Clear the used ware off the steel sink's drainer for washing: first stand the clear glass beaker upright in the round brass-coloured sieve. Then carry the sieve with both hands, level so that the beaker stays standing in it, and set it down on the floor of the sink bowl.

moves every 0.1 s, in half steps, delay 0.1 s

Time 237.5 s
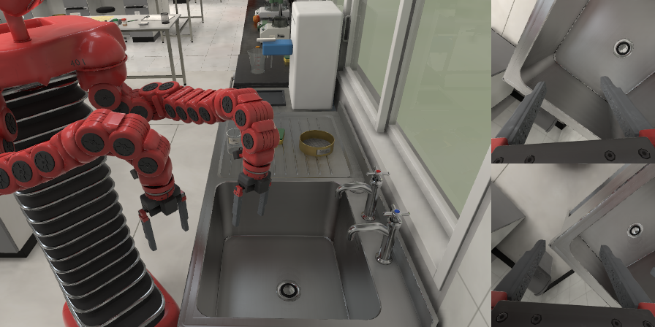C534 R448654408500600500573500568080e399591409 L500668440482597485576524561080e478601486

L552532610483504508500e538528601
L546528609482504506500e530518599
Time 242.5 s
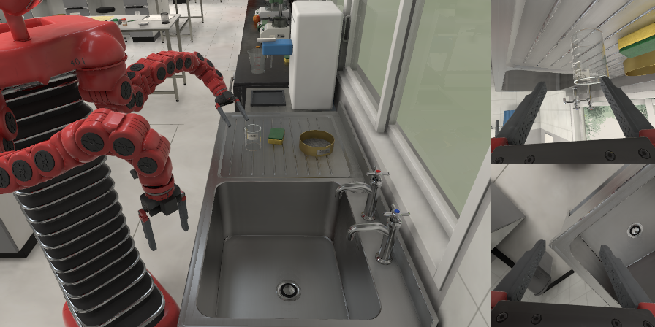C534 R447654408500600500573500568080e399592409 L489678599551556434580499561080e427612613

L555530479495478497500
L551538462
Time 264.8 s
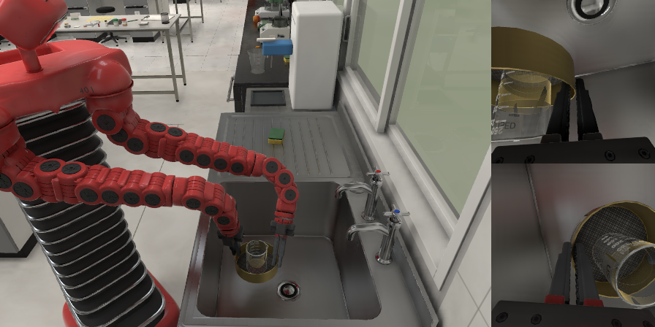C534 R484739466511598516596494472006e428655455 L517740453480574436596500471007e486668509

R498542500e500550500 L494546500e501548496
R498540500e500548500 L494544500e500548498
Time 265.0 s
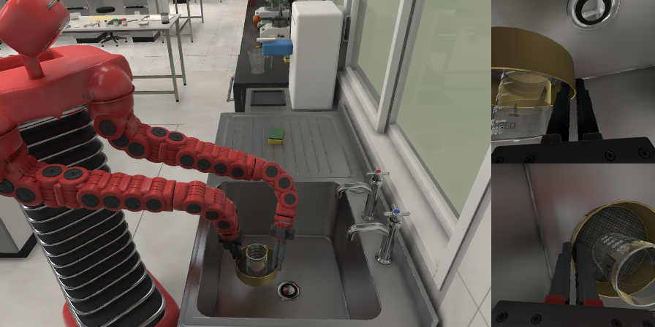C534 R484744466511598516596494472006e428659455 L517746453480574436596501470007e487673509

R500540500e500548500 L496544501e500546498
R500542500e500550500 L496546501e501548496
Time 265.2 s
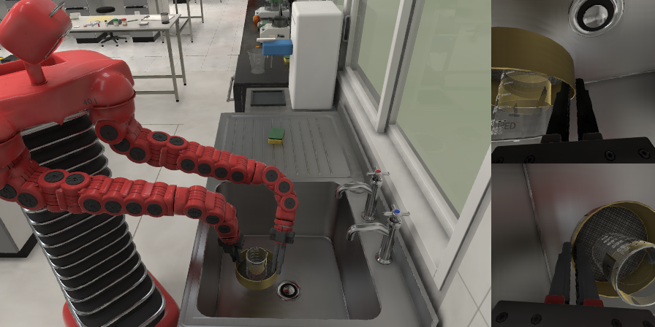C534 R484747466511598516596494472006e428663455 L517749453480574436596501471007e487677509

R500544500e500552500 L496548501e501550496
R500546500e500554500 L496548499500500498500e499554496
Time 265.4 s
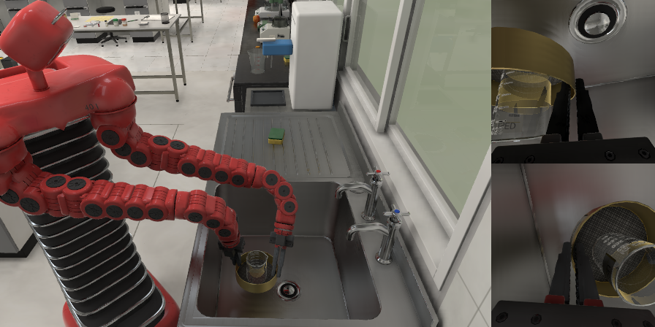C534 R484752466511598516596494472006e428668455 L517753453480574436596501471007e487681509

R500546500e500554500 L496548499e499554498
R500544500e500552500 L496546499e498554500
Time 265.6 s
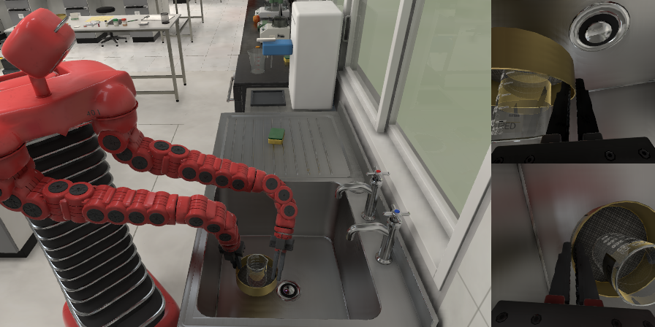C534 R484756466511598516596494472006e428673455 L517758453480574436596501470007e487686509

R498536500e499548496 L496540501e499550506
R498526500e500536494 L496528501e498540508
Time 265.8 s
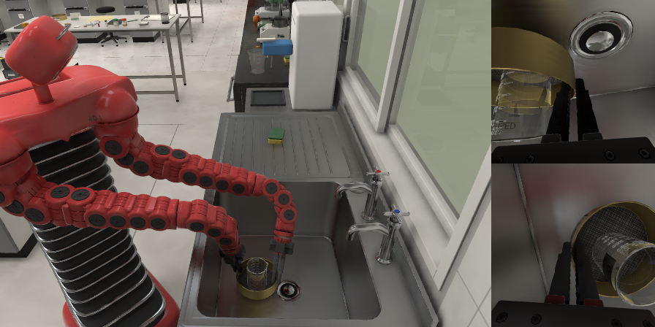C534 R484761466511598515596494472006e428677454 L517763453480574436596501470007e487691509

Re499524496 L496514501e499524504
Le500512500
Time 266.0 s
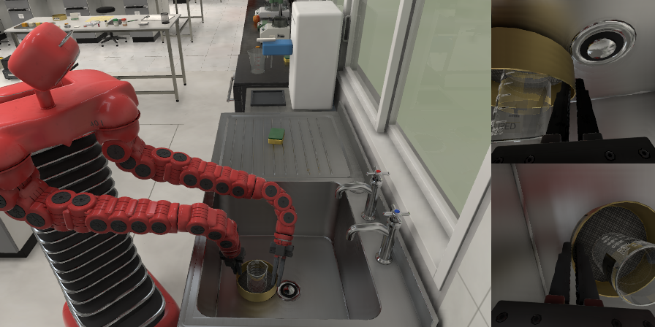C534 R484762466511598515596494472006e428679454 L517764453480575436596501471007e486693510

hold
R498496501499500496500
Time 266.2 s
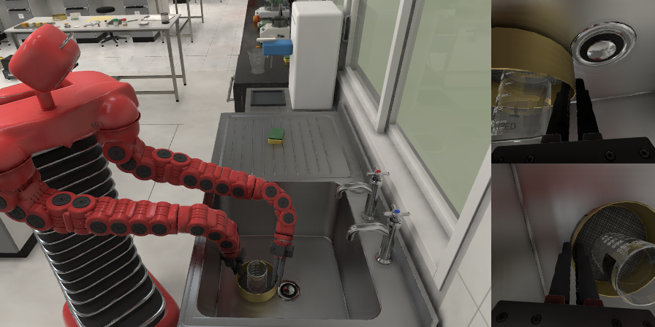C534 R484762466511598515596494472006e428680454 L517764453480575436596501471007e487693510

hold
hold
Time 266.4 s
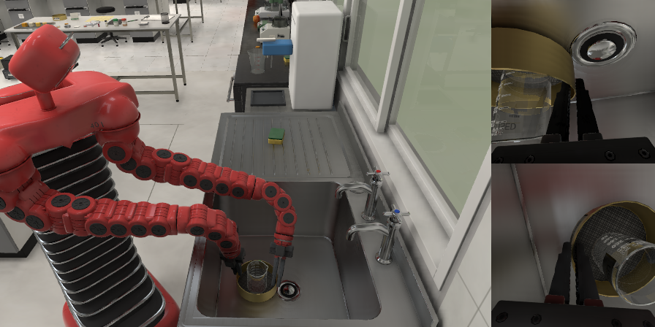C534 R484762466511598515596494472006e428682453 L517764453480575437595501470007e486694510

R499502506e511482507 L495500505
R498506510e512476509 L493504511e498510508
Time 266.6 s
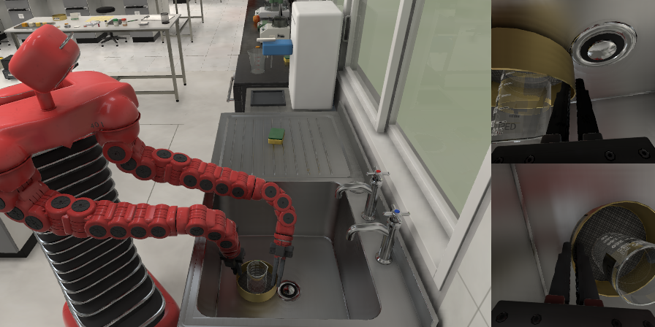C534 R484763467511598515596493472006e428681454 L517765453480575436596500470007e486693510

R495510513e509482513 L491508512e497514512
R495512511e505500512 L491510512e497518512
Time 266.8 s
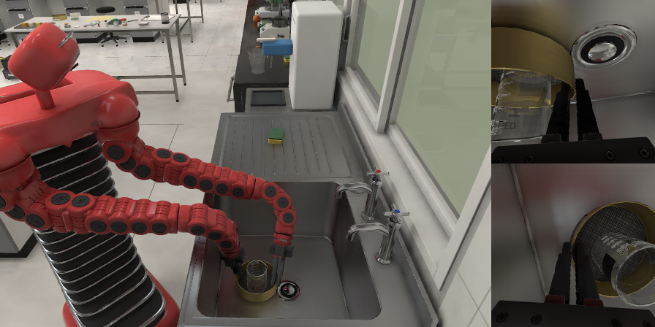C534 R484764468511598515596493472006e429679455 L517766454481575436596500471007e486695511

R496508507e502504515 L492508506e501506502
R495506503e499514510 L491508504e505502497
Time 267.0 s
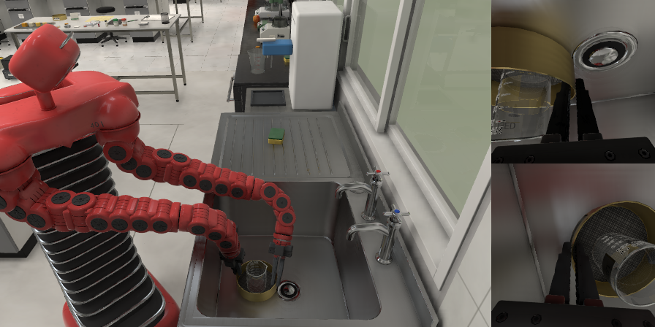C534 R483765468511598515596493472006e429679456 L517767455481575436596499470007e485696512

R496504501e498514508 Le504498493
R496504501499498498516e499510506 L494502500500500502515e503502495
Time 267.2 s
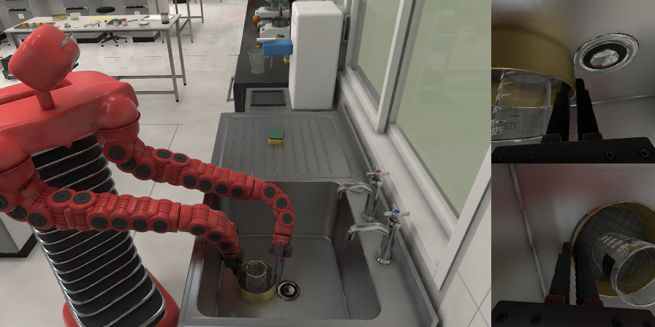C534 R483765468512598516596493472006e429680456 L517767455481575437596499470007e486695511

Re500508506 L494502500e503504497
Le503500497
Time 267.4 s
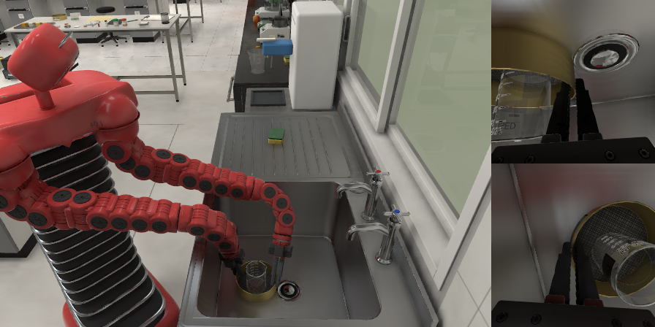C534 R483766468511598516596493472013e429680456 L517767455481575437596500470012e486696511

hold
R498496500
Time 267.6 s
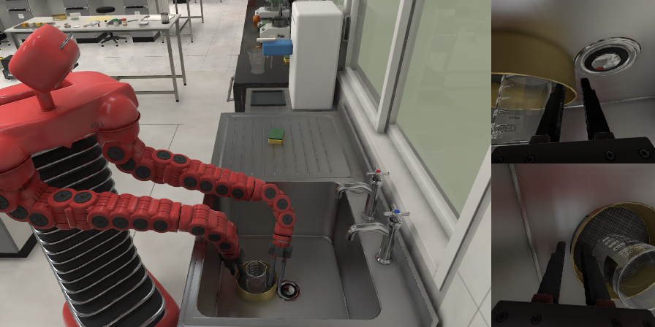C534 R484766468512598515596493472022e429678457 L517768455480574436596501471022e486695511

L494492500
hold
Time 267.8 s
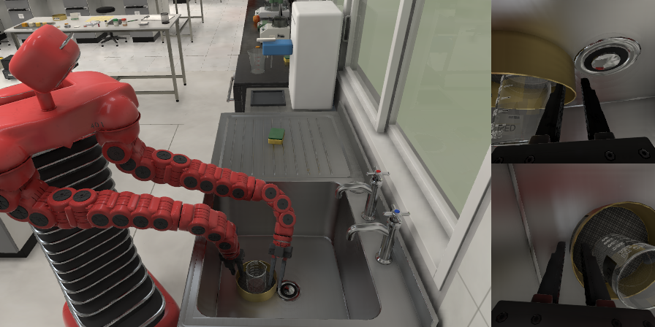C534 R483766469512598515596492472022e429678457 L516768455480574436596500470022e486695511

hold
L496496501
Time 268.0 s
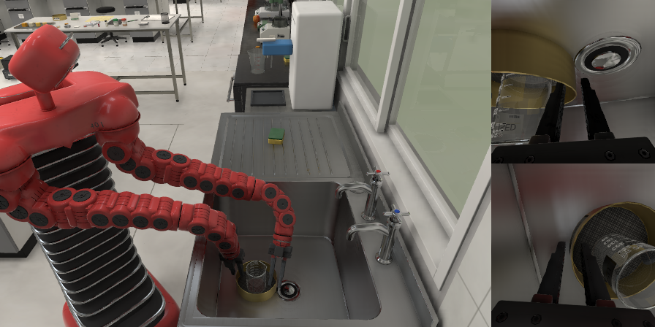C534 R483766469512598515596492472022e429678457 L516768455480574436596500470022e486695511

hold
hold
hold
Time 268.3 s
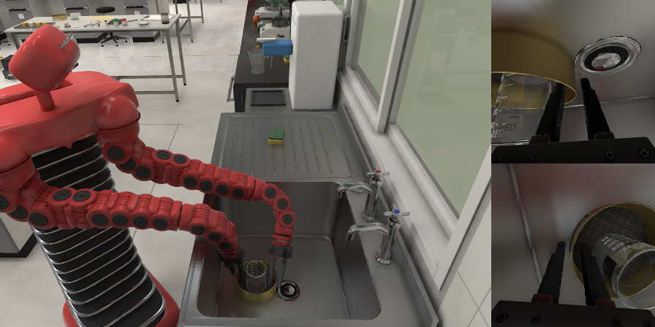C534 R483766468512598515596492472022e429678457 L516768455480574436596500470022e486695511

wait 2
L493496502
hold
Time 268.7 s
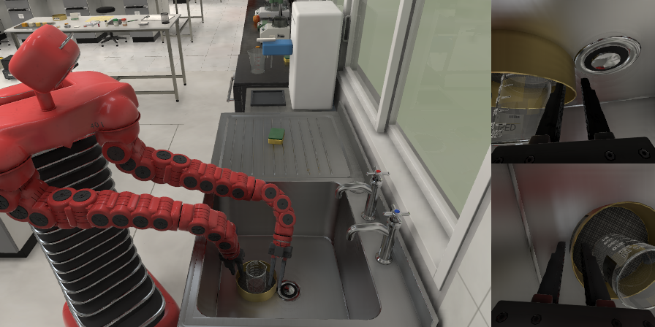C534 R483766468512598515596492473022e429678457 L516768455480574436596500470022e486695511

hold
hold
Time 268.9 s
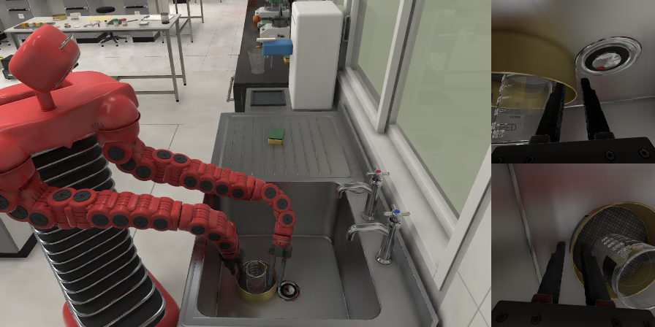C534 R483766469512598515596492473022e429678457 L516768455480574436596500470022e486696511

R496496499
R496490499e494516500 L496490501e499496498
R496480499e494506500 L496478501e499484498
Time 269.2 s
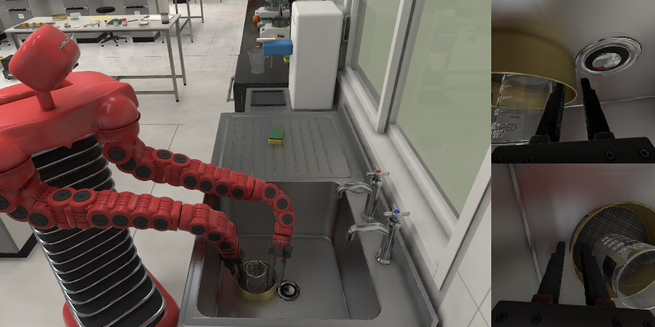C534 R483766468512598515596493472022e429678457 L516768455480574436596500470022e486696512

R496466501e496490501 L496464501e500470498
R496454501e498470500 L494452500e500458500
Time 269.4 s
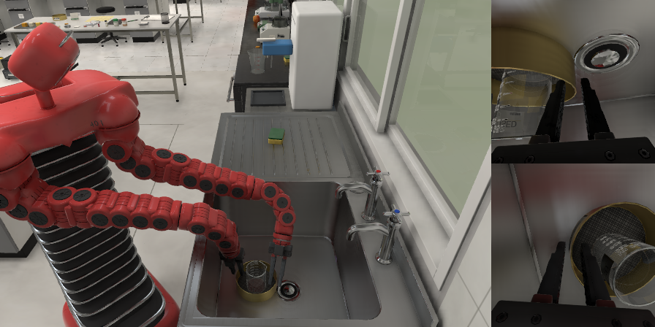C534 R483764468512598515596493473022e429676457 L517765455480574436596500471022e486693511

R496442501e500446498 L492442500e499450504
R496434499e502436499 L494434500e499446506
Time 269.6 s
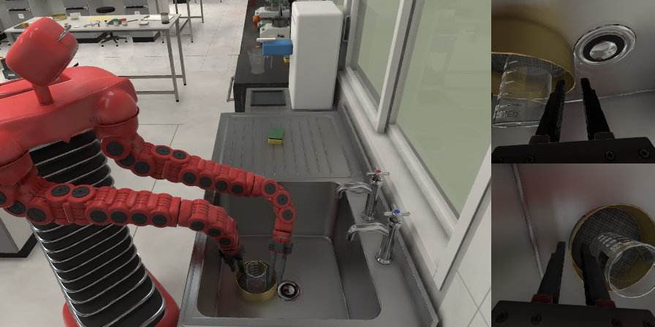C534 R484759469512598515596492473022e429671457 L516760455480574436596500471022e486689512

R494438500e500442498 L494438500e499448504
R496444501e498460500 L493446502e500450500
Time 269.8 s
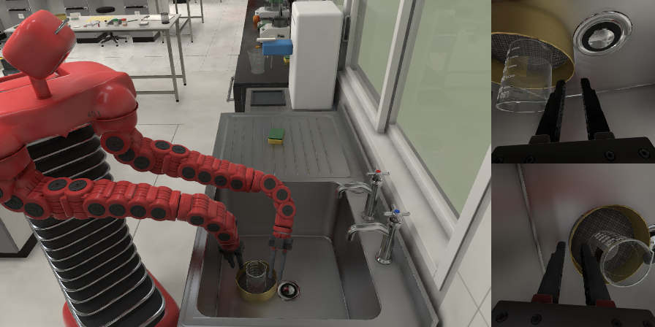C534 R483753468512598515596492472022e430664457 L517755455480575436596500471022e485684513

R496446501e498464500 L492446500e500448498
R496446499e498466501 L494444499e501446496
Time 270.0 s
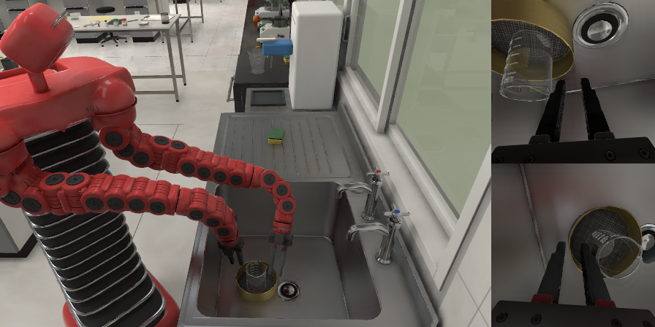C534 R483749468512598515596493472022e430660457 L516750455480574436596500471022e485680513

R498438500e498456500 L494440500e502444499
R496440501e498458500 L494440500e502444499
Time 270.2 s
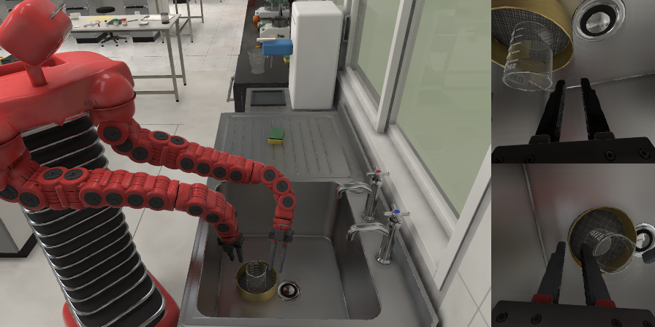C534 R483744468512598515596493473022e430655457 L516745455480574436596500471022e485675512

R496440501e498456500 L496440501e502442499
R496444501e498462501 L496442499e503442497
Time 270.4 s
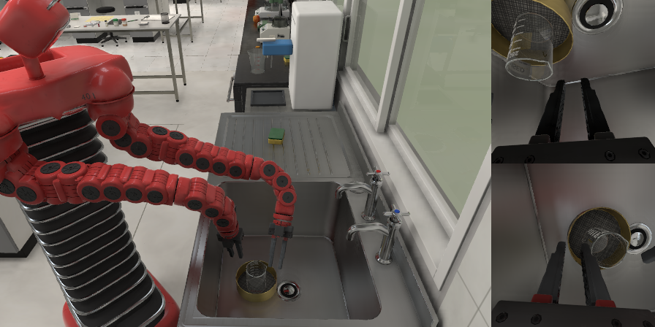C534 R483739468512598515596493473022e430649457 L516740455480574436596500471022e485670513

R498444500e498462500 L494444499e503444497
R496446501e498464500 L494444500e502446499
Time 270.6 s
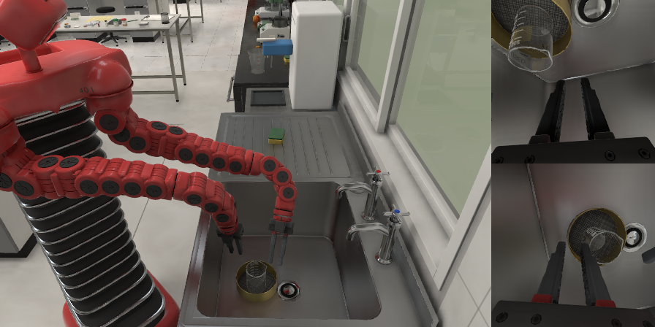C534 R483734468512598515596493473022e430645457 L516735455480574436596500471022e485666512

R496446501e498464500 L494444500e502444499
R496444501e498462500 L496444501e502444499
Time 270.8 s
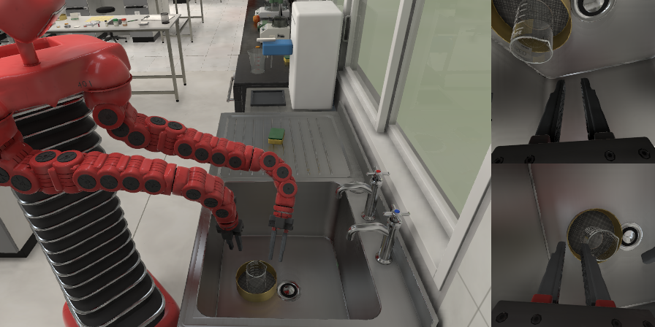C534 R483729468512598515596493473022e430640457 L516731455480574436596500471022e485661513

R496448499e498468500 L496448501e503446497
R496456499e494482500 L496456501e504450493
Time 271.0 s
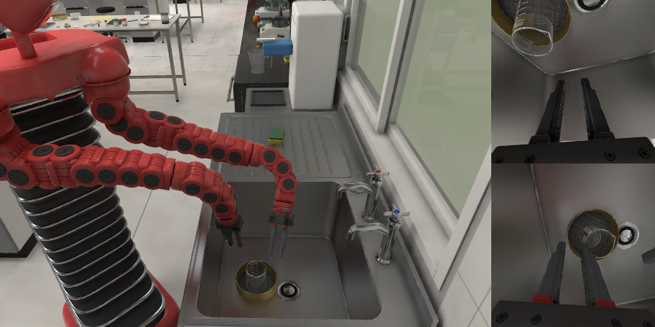C534 R483725468512598515596493472022e430635457 L516726455480574436596500471022e485656513

R496470501e491502502 L494468500e504458491
hold
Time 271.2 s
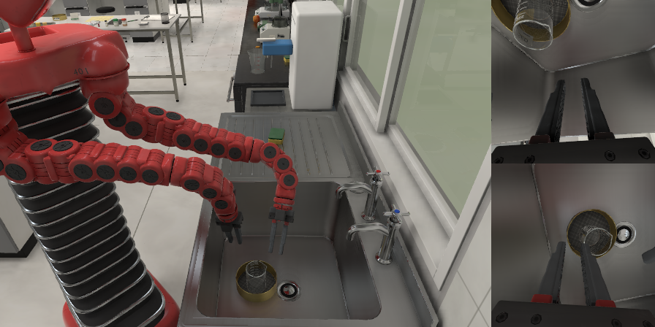C534 R484722468512598515596493473022e429634457 L516723455480574436596500471022e485652512

R496494501
hold
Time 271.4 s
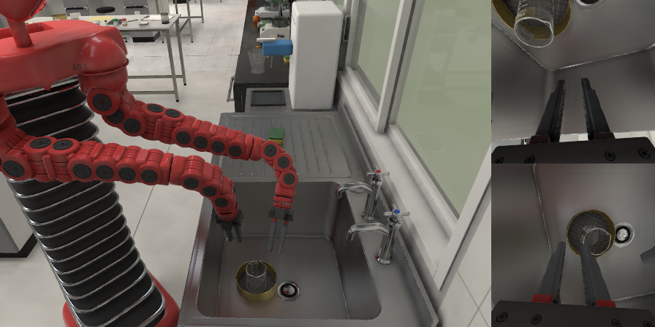C534 R483722469512598515596493473022e429634457 L516723455480574436596501470022e486651512

hold
hold
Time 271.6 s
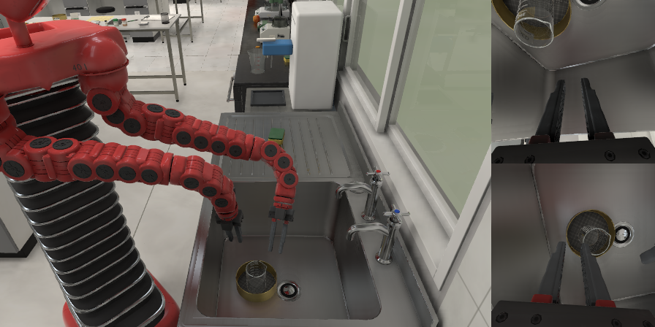C534 R484721468512598515596492473022e429634457 L516723455480574436596501470022e486651511

hold
hold
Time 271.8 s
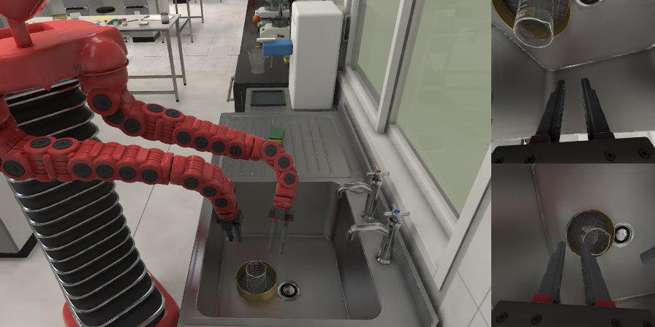C534 R484721468512598515596492473022e429633457 L516723455480574436596500470022e486651511

hold
hold
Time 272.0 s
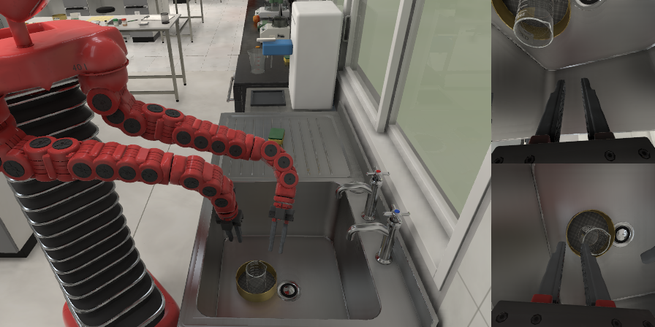C534 R484721468512598515596492473022e429633457 L516723455480574436596500470022e486651511

hold
hold
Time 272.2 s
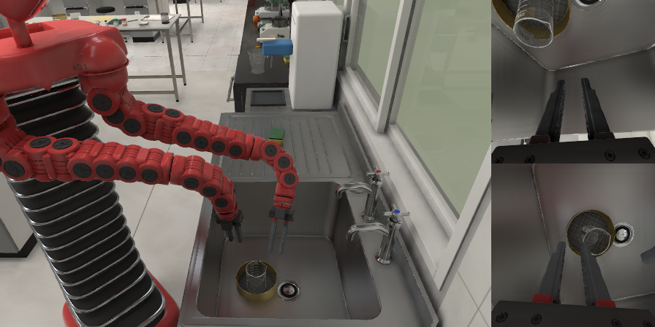C534 R484721468512598515596492473022e429633457 L516723455480574436596500470022e486651511

hold
hold
